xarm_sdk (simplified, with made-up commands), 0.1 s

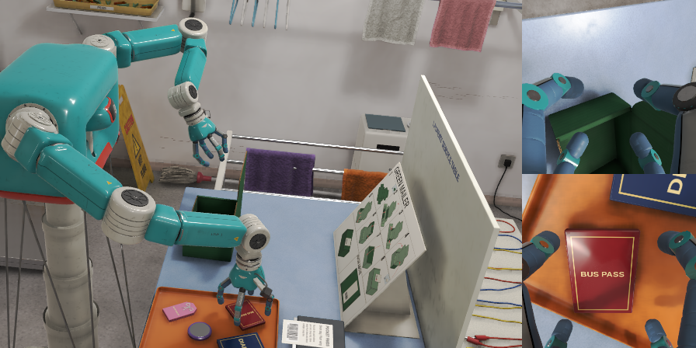R 555 -334 40, 0 -1 -100, -98 20 0, 103, tips 0 -58 123, 58 0 123, 0 58 123, -59 0 123. L 416 185 164, 50 -4 -86, 69 63 37, 58, tips 0 36 123, 36 0 123, 0 -36 123, -36 0 123. Base. Camera 574 -1538 1087, -1 87 -49, 99 6 9
right.set_servo_cartesian([554.5, -334.2, 40.1, -180.0, -0.6, -101.5])
right.set_gripper_position(694)
right.move_thumb(0.0, -58.4, 123.1)
right.move_index(58.0, 0.0, 123.4)
right.move_middle(0.0, 58.0, 123.2)
right.move_ring(-58.6, 0.0, 123.4)
left.set_servo_cartesian([415.7, 184.8, 164.2, 156.9, 20.1, 124.1])
left.set_gripper_position(390)
left.move_thumb(0.0, 35.5, 123.0)
left.move_index(36.1, 0.0, 123.3)
left.move_middle(0.0, -35.7, 123.0)
left.move_ring(-35.8, 0.0, 122.9)
base.move(0.0, 0.0, 0.0)

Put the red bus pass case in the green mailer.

right.set_servo_cartesian([555.5, -333.9, 21.3, -179.9, -0.6, -101.6])
right.set_gripper_position(697)
right.move_index(58.3, 0.0, 123.3)
right.move_middle(0.0, 58.3, 123.1)
right.move_ring(-59.0, 0.0, 123.3)
left.set_servo_cartesian([415.8, 184.9, 164.1, 156.9, 20.1, 124.1])
left.set_gripper_position(391)
left.move_index(36.0, 0.0, 123.4)
left.move_middle(0.0, -36.0, 123.1)
left.move_ring(-35.5, 0.0, 122.8)
